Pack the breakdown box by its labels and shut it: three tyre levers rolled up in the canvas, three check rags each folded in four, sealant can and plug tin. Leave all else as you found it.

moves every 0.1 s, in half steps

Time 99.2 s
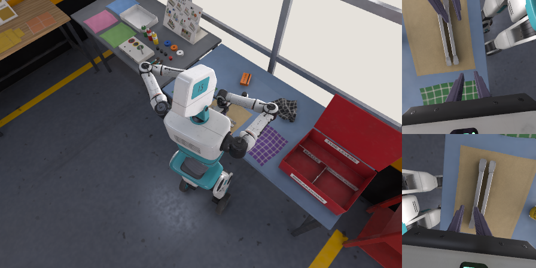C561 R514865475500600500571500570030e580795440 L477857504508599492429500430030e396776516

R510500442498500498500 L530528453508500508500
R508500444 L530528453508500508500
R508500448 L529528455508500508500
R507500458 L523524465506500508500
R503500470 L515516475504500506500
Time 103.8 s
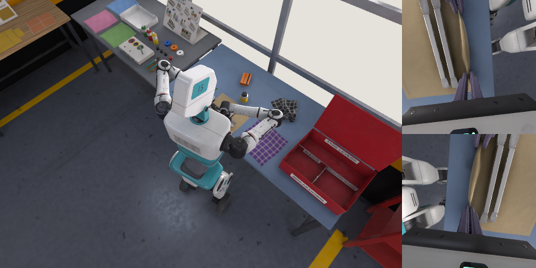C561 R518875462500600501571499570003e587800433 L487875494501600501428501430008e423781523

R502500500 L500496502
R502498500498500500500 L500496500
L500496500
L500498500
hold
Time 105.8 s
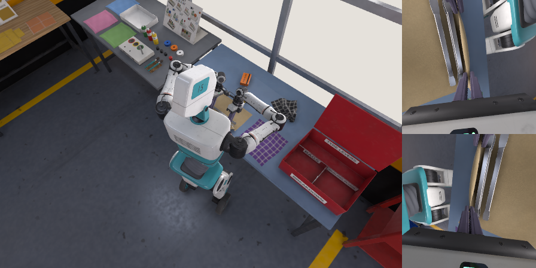C561 R524867467466588468563547562003e590803428 L493867499467589468437454438008e442783522

R510498510484500515500 L510500510486500514500
R510498510484498515500 L508500512486500514500
R510502512486500514500 L510502512487500516500
R512504512486500514500 L512504514487500516500
R514506512486500512500 L512506514486500514500
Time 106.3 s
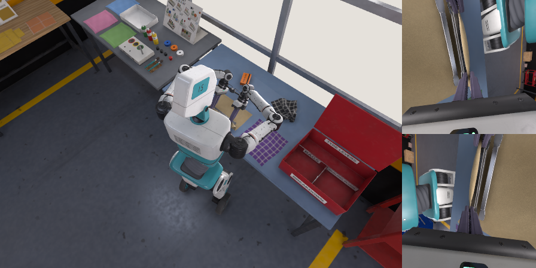C561 R527867470454577456555564554003e587807431 L496867503455577456445437446008e455789519

R510506512488500510500 L510506512488500510500
R508504510490500508500 L508504510492500508500
R506502506492500506500 L506502506494502508500
R504502502496500504500 L502502504
hold
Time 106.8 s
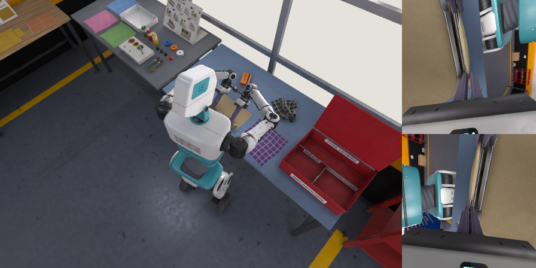C561 R529868472449571451550571549003e583809434 L498868504449571451449430450008e464795514

hold
hold
R504500502 L504500504
R506500506502500498500 L506500506502500498500
R508500508 L508500508
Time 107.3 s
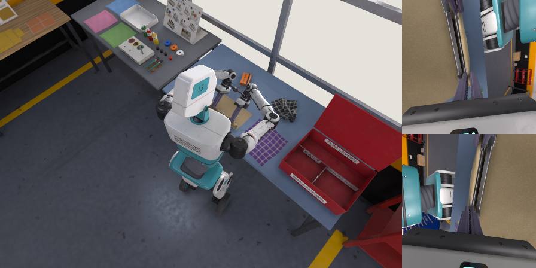C561 R530868473450572452551570550003e583809434 L498868505450572452448431450008e465795514

R510498510502498496500 L508498510504500496500
R510500510502498496500 L510500510504500496500
R510500510504500496500 L510500512504500496500
R512502510504500496500 L510502510504500498500
R512502510504500498500 L510502510504500498500
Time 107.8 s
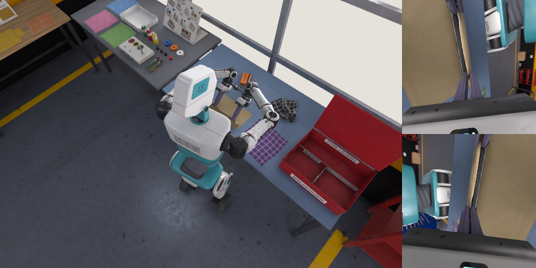C561 R532868476452575453553567552003e582807435 L501868508452575454446434447008e466794513

R508504508502500498500 L508504510502500498500
R506502506
L502502502
hold
hold
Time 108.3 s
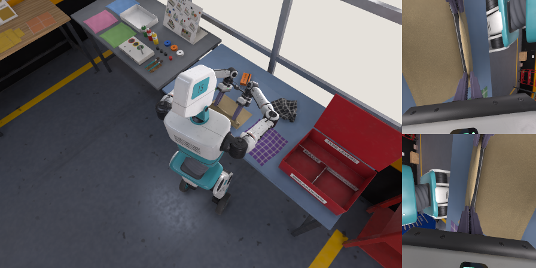C561 R533868477453575454554566553003e582807435 L502868509453576454446435447008e467795513

hold
hold
hold
hold
R500500500500500500535
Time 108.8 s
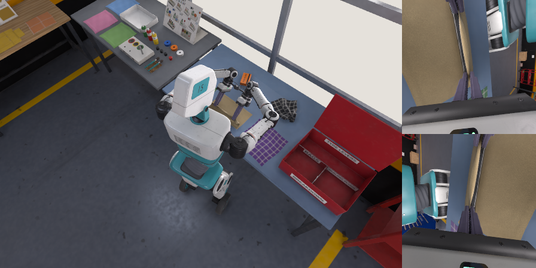C561 R533868477453575454554566553003e582807435 L502868509453576454446435447008e467795513

hold
hold
hold
R500498500
hold
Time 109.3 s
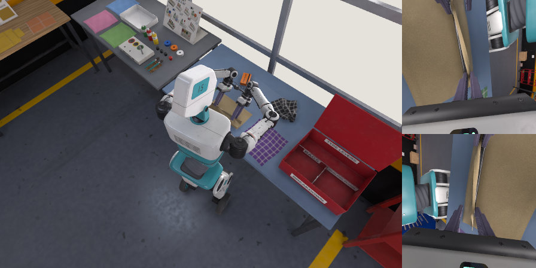C561 R533868477453575454554566553038e582807435 L502868509453576454446435447008e467795513

hold
R500498500
R500496500
R500496500
R500496500
hold
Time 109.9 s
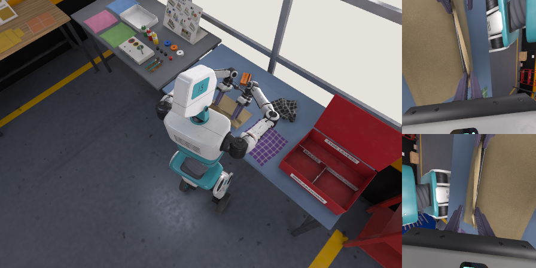C561 R533867477453575454554566553038e582807435 L502868509453576454446435447008e467795513

hold
hold
L500498500500500498530
hold
L500498502
hold
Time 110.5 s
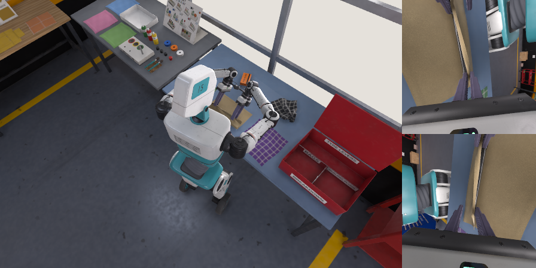C561 R533867477453575454554566553038e582807435 L502868509454576454445435447008e467795513

hold
hold
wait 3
L500498500
L500496500
L500496500
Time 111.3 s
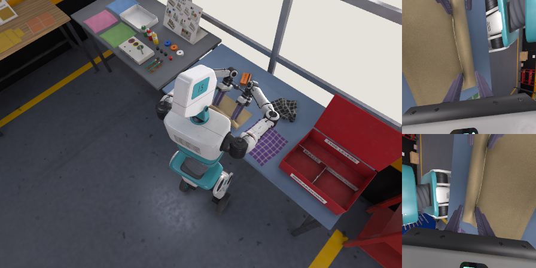C561 R533867477453575454554566553038e582807435 L502868509454576454445435447038e467794513

L500496500
hold
L500498500
hold
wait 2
R510498512506500494500 L510498510506500496500
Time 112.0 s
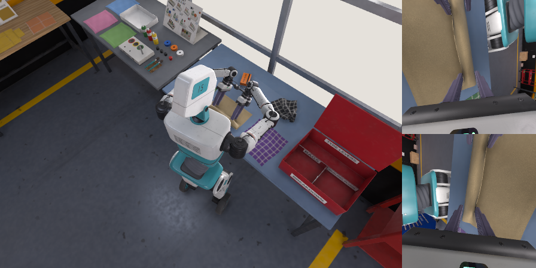C561 R533867477453575454554566553038e582807435 L502867509454576454445435447038e466794513

R523496521512500488500 L521496521512500490500e498476502
R531494531517500483500 L531494531517500483500
R535494537521500479500 L537494537521500479500
R535492537523500477500 L537492537521500477500
R533488533523500477500 L533488533521500475500
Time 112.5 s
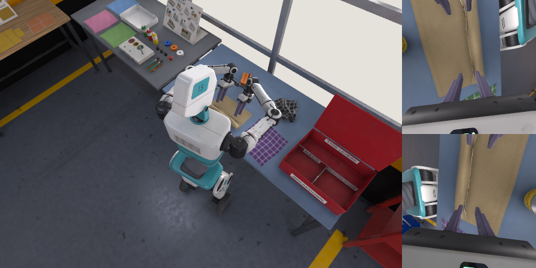C561 R542866485467589468563547562038e585800435 L511865517467589468437454438038e464787515

R531486529523500477500 L529486529523500475500
R529486527523500477500 L529484527523500477500
R527486527521500477500 L529484527523500477500e468466511
R529484529521500477500 L529484527521500477500e468468509
R525484527521500479500 L527484525519500477500e470476509
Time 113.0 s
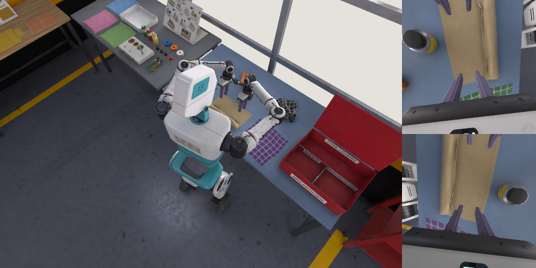C561 R549862492485598486570521569038e588793432 L518862524485598487430480432038e455778519

R523486523519500481500 L523486523517500481500e474482507
R519490517516500485500 L519490519516500485500e480488505
R514492514510500490500 L515492516512500488500e484488503
R506496508506500494500e502492498
Re502490498
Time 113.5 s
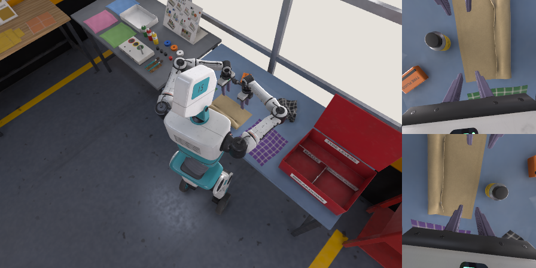C561 R554859497500600500571500570038e590789431 L523858529500600500428501430038e450775520

L500500500
hold
hold
hold
R502510500498500500492 L500510502500500500492
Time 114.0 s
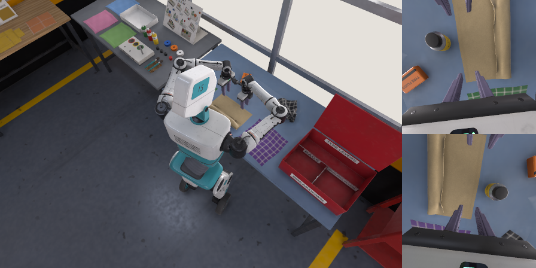C561 R554859497500600501571500570038e590788431 L523858529500600500428501430038e450775520

R502520500 L500520502
R502528502 L502530504
R504534504 L504536504
R504538504 L502540504500498500500
R504538502 L502538504
